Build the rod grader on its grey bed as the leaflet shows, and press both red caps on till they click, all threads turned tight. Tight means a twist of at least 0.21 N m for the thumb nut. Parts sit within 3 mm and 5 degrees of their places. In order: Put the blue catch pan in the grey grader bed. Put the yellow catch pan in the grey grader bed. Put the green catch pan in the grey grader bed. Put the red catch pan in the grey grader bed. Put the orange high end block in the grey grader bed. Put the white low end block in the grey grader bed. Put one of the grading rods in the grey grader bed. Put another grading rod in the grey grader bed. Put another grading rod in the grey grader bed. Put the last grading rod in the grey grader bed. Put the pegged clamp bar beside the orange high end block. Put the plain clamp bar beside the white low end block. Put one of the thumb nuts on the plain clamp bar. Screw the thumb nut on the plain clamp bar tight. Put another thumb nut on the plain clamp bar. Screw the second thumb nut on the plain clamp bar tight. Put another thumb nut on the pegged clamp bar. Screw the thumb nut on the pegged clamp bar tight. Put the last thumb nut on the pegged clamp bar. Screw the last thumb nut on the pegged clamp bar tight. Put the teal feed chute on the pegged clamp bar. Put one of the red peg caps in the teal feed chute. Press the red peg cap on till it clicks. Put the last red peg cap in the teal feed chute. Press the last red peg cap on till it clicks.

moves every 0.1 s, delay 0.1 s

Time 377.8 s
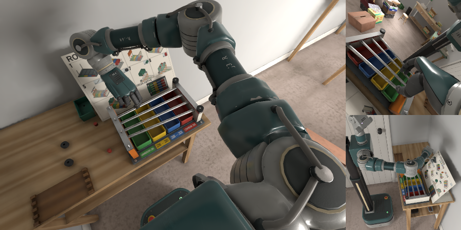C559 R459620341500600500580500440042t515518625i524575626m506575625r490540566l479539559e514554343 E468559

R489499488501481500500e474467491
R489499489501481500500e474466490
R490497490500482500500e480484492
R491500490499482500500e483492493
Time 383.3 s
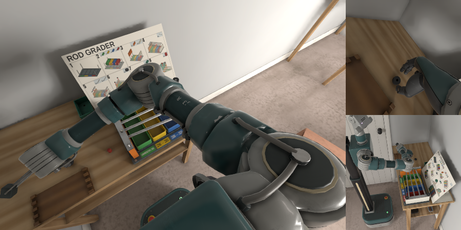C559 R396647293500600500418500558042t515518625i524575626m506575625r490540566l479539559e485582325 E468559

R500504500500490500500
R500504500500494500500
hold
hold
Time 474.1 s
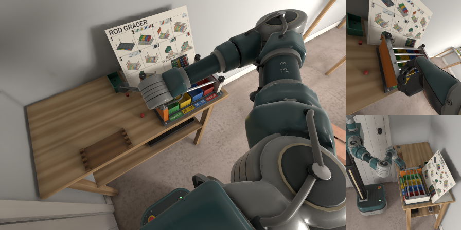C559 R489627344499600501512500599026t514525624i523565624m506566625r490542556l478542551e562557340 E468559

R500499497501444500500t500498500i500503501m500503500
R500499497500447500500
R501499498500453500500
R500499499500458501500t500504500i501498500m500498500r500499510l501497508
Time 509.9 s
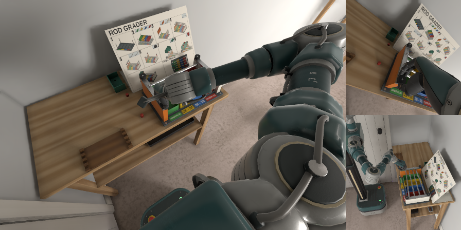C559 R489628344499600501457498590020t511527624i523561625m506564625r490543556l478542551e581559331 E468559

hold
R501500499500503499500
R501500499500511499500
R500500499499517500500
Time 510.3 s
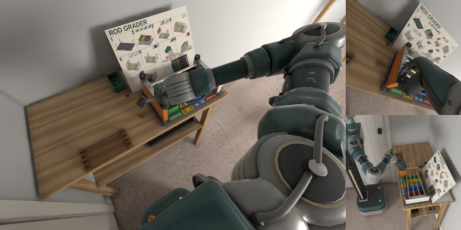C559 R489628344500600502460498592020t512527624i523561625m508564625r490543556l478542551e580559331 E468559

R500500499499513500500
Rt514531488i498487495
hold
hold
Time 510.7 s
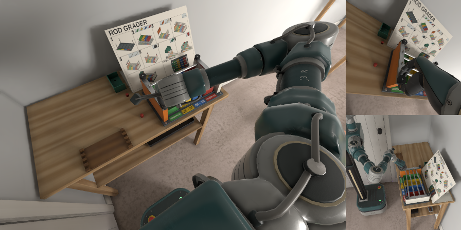C559 R489628344499600501473499596020t511527624i524560625m508564625r490543556l478542551e576560333 E468559

R500500499500511500500t515531488m498482491
R500500499500519500500
R500500499500514500500
R500499499500506500500t516531487
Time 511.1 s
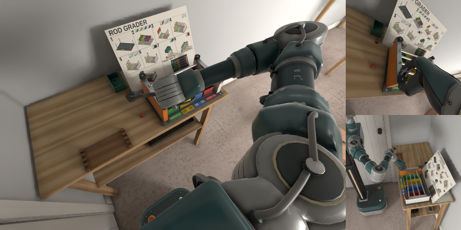C559 R489628344499600501489499599020t511527624i525560624m508564625r490543556l478542551e572561335 E468559

hold
Rt517532487i496487495
R500500499501503499500
R500500499500511500500
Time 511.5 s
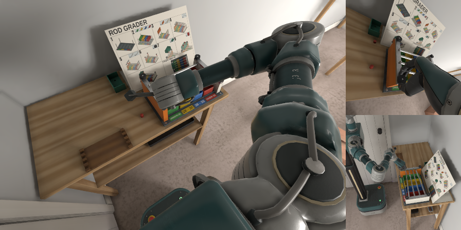C559 R489628344499600501491499600020t512527624i524560625m508564625r490543556l478542551e571561336 E468559

R500500499500518500500t518532487
R500500499500514500500
hold
R501499499
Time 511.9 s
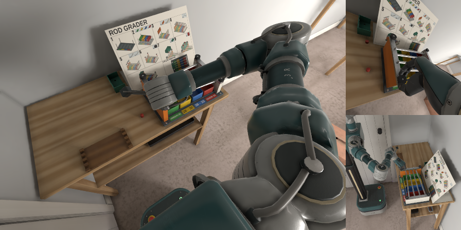C559 R489628344499600501508499600020t512527624i524560625m508565625r490543556l478542551e566562338 E468559

hold
R501500499500503499500
R501500499500511500500
R501499499500519500500
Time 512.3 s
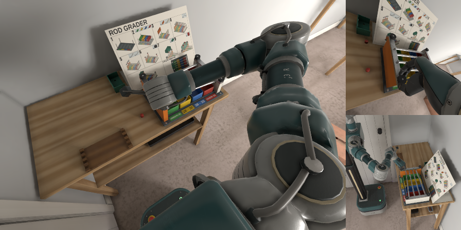C559 R489628344499600501513499599020t513527624i524560625m508565625r490543556l478542551e565563339 E468559

R501499499500515500500
hold
hold
Rt512524492i497490496m498485493
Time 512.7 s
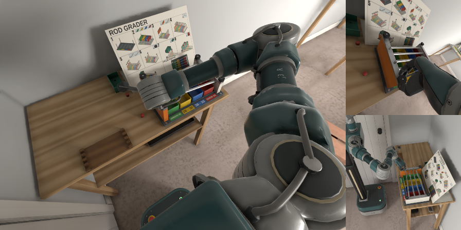C559 R489628344499600501524499597020t512527624i524560625m507565625r490543556l478542551e562564340 E468559

Rt505508498i499497499m499495498
Rt500499500i500501500m500501500
Rt501499500i500502500
Rt502498500i500502500m501502500
Rt501498500i500502500m500503500
Rt501496500i500507500m500506500r500499501l500499501
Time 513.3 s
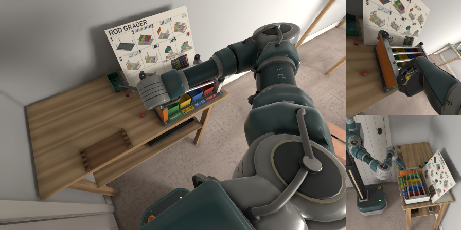C559 R489628344499600501526499597026t512524624i525563625m508567625r490543556l478542551e562564340 E468559

Rt502495500i500510500m499505500r500499502
Rt502498500i499508500r500498506l501498505
R499500499r500499504l501499504
Rt501501500l501498504
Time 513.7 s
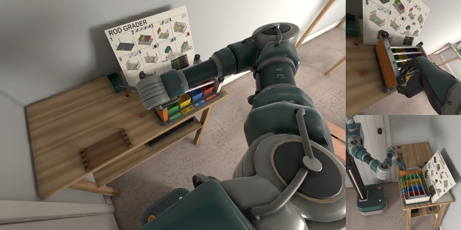C559 R489628344499600501526499597037t514520624i525572625m507572625r490542558l478540552e561564340 E468559

Rr500498503l500499505
Rr500498503
Rr500499503
Rr500500502
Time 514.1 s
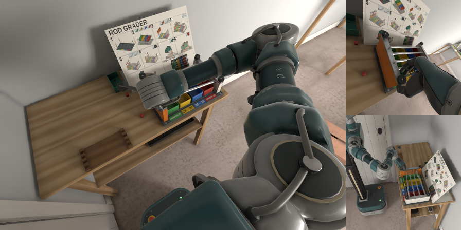C559 R489628344499600501526499597037t515521624i524573625m507572625r490539563l478539559e561564340 E468559

hold
Rr500501501
Rr500501501
R500500499
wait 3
R500494498
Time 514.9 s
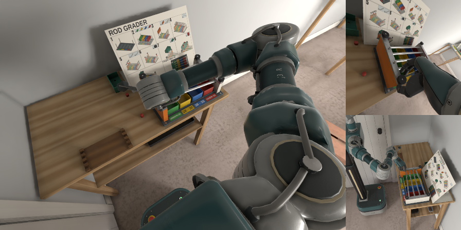C559 R489628345499600501526499597037t515521624i524573625m507572625r490540566l478539560e561564340 E468559

R500489498
R500488498
R501489498
R506487496
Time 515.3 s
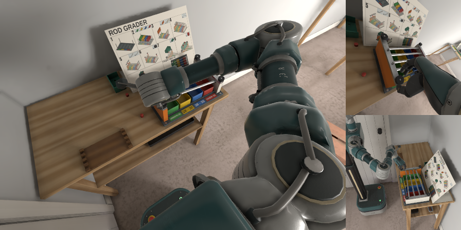C559 R489624344499600501526499597037t515521624i524573625m507572625r490540566l478539560e562562340 E468559

R511483493
R511478492e513488495
R507476495e509485497
R495484501e499491501
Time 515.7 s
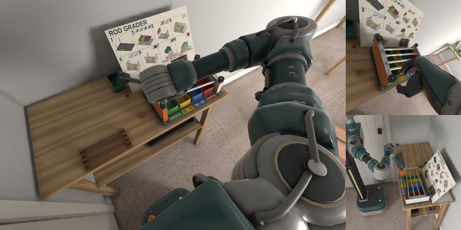C559 R493615342499600501526499597037t515521624i524573625m507572625r490540566l478539560e566557338 E468559

R486494506500500499500
R486504505
R493509502
R499506499
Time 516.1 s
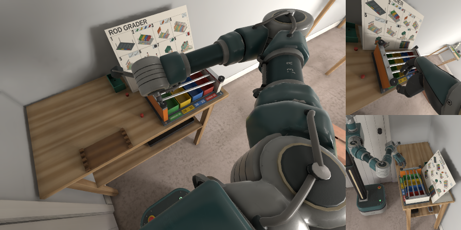C559 R489615344500600501526499597037t515521624i524573625m507572625r490540566l478539560e563557340 E468559

hold
hold
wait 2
R499500499
B503501500
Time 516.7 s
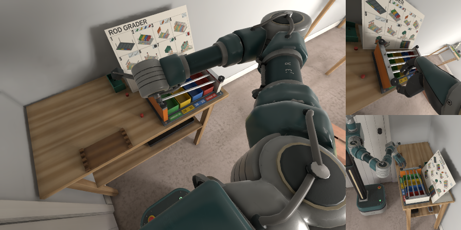C559 R489616344500600501526499597037t515521624i524573625m507572625r490540566l478539560e562557340 E468559

B512504500
B525508500
B536512500
B543515500
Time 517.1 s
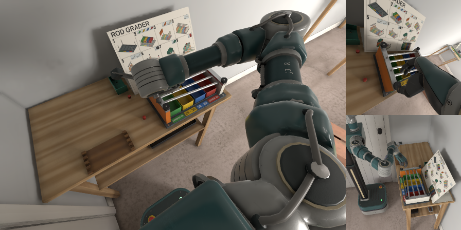C559 R488616345499600501526499597037t515521624i524573625m507572625r490540566l478539560e562558340 E468559

B545516500
B543515500
B536513500
B526509500
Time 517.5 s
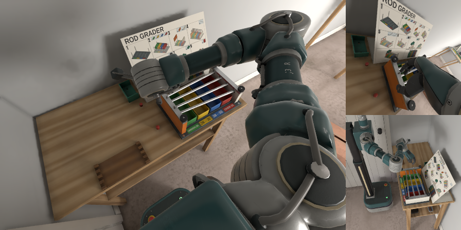C559 R489616344500600501526499597037t515521624i524573625m507572625r490540566l478539560e563557339 E468559

B513505500
hold
hold
hold
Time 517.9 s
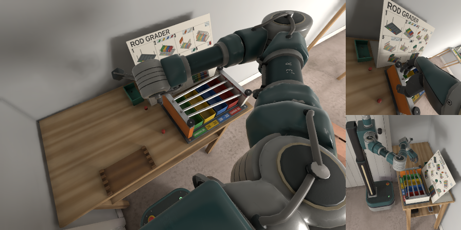C559 R490616344499600501526499597037t515521624i524573625m507572625r490540566l478539560e563557340 E468559

hold
hold
hold
R500499498
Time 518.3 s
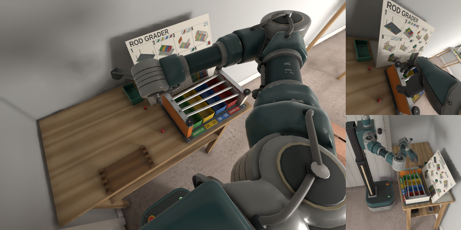C559 R489616344500600501526499597037t515521624i524573625m507572625r490540566l478539560e562557340 E468559

hold
hold
Rm499499500
R499497499500502500500t500505500i500495500m499494500
R497495499501505500500t500511500i500489500m500490500
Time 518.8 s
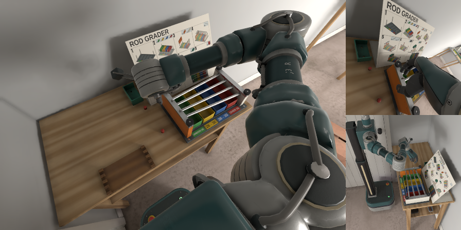C559 R489616344500600501526499596036t515521624i524573625m506572625r490540566l478539560e562557340 E468559

R490495499502509499500t501504500i499499500m500498499e480495507
R481499499502512499500t501514497i499494499m500494498r500500498l501501498e466490511
R467505502502515499500t500501500i500497500m500497500r500500501l501500500
R456511506502516499500t500501501i500497501m500497501r500500501
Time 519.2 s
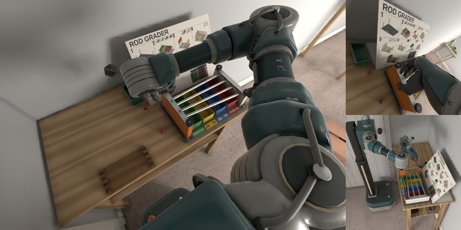C559 R485615345500600503538497593022t515529624i523567625m506566624r490540565l479539559e553555343 E468559

R450515509501516499500t500498502i500498501m500499501l500500501
R449515511502516499500t501509498i499496499m500496499r500500499l500500499
R452516516502515498500t500501500i500498500m500499500r499500500l499500500
R456518523502514499500l500500501
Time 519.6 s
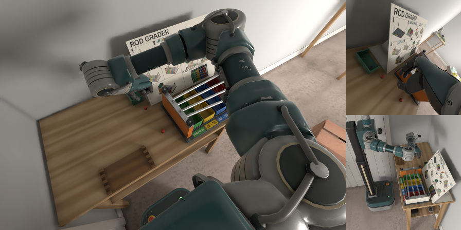C559 R462621349504600505561494579011t516535623i523561625m506561625r490540566l479539559e521561344 E468559

R463520532502512500500r500500501l500500501
R470522538502510500500
R477525540502510499500e453474485
R481527539502509499500e452478482
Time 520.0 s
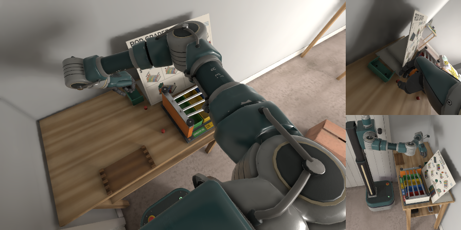C559 R447631363507600505574492567015t515532624i524562626m506561625r490540566l478539560e502561339 E468559

R486522533503509500500e465508483
R494525518501508500500e477526486
R499519508501506500500
R500512502
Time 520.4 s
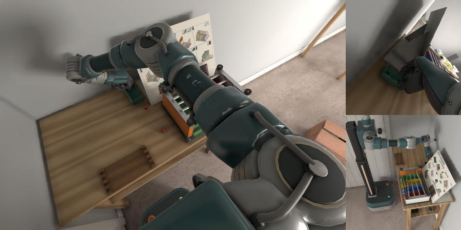C559 R443641375508599506581490557015t515532624i524562626m506561625r490540566l478539560e492564334 E468559

hold
R501501499
hold
hold
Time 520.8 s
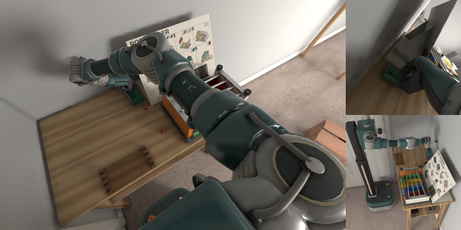C559 R442644376508599506583490555015t515532624i524562626m506561625r490540566l478539560e490567332 E468559

hold
R500503498
R500508497
R500514497
R500518498
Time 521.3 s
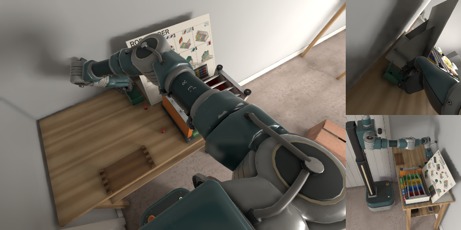C559 R443647375508599506583490555015t515532624i524562626m506561625r490540566l478539560e489569331 E468559

R500515499
R500510498
R500504498
hold
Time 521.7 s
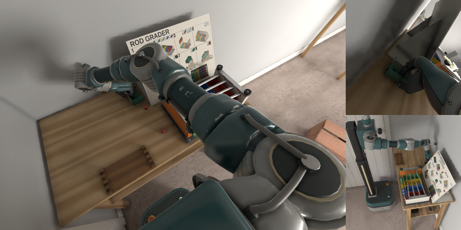C559 R443652375509599506583490555015t515532624i524562626m506561625r490540566l478539560e488572330 E468559

hold
Rt500505500i500494500m500495500
hold
Rt500505500i500493499m500495500
Rt500505500i500493499m500495500
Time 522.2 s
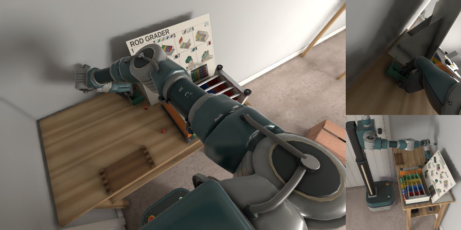C559 R443653375508599506583490555007t515535624i524557626m506557625r490540566l478539560e488572330 E468559

Rt500504500m500495500
Ri500499500m500495500
R500500499t500506498i499498499m500498499r500500499l500500499
Rt501512495i498495498m499496497r500500497l501500497
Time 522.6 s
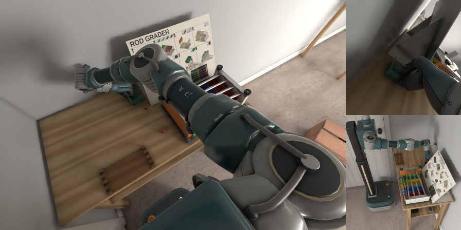C559 R443653375508599506583490555001t515537625i524554626m506553626r490540566l478539560e488572330 E468559

Rt502518493i498492497m499494496
Rt502516494m499493496r500500497
Rt502516494i498491496m500492496r500500497l501500497
Rr500500497
Rr500500497
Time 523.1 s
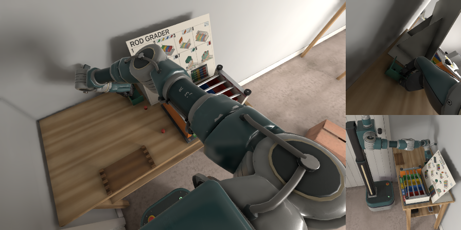C559 R443653375508599506583490555000t515539624i524553625m506553625r490540562l479539556e488573330 E468559

Rr500500497l500500498
hold
Rr500501497l500501498
hold
R501499498
Ri498492497r499501499l500501499
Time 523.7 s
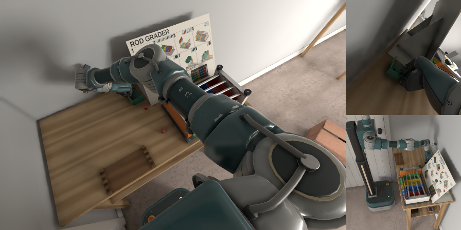C559 R443653375508599506583490555000t515539624i523553625m507553625r491541557l479540552e488573330 E468559

hold
hold
R500493498r500501499l500501499
R500485498
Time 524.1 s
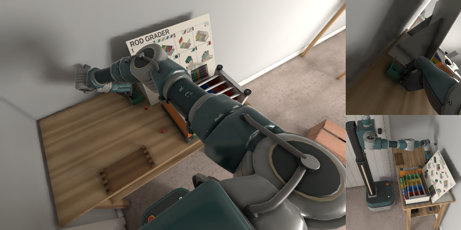C559 R443653375508599506583490555000t515539624i523553625m507553625r490541557l479541552e488572330 E468559

R500472498
R501462498
R501453496
R502449493
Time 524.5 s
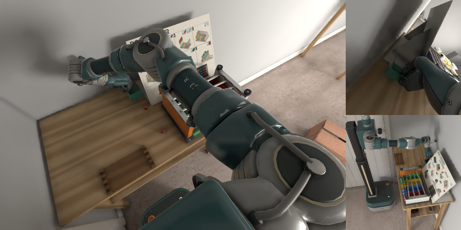C559 R443640375508599506583490555000t515539624i523553625m507553625r490542556l478542551e491565333 E468559

R502448489
R504450485
R506453478
R508457471e510464501
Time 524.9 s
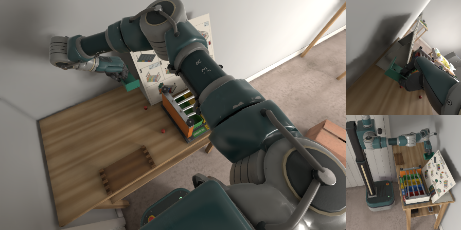C559 R445616368508599507583490555000t515539624i523553625m507553625r490542556l478542551e499548337 E468559

R512467463e509460498
R516476457e509462496
R522479459e512458493
R529478467e515454490
